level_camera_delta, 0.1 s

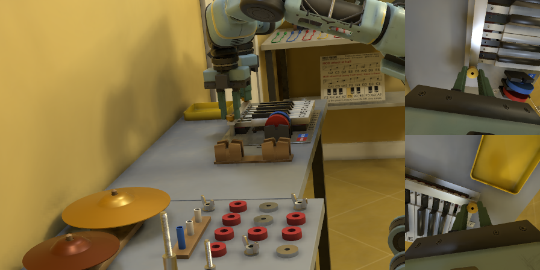R 79 410 1915, -1 100 0, -32 0 95, 23. L 26 411 1704, -1 100 0, 94 0 -35, 24. Base. Camera 468, -3 26 97, 99 11 0

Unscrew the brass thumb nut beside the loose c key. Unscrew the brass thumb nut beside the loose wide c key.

R500500500501500500492 L499499500500500501490 B500500500
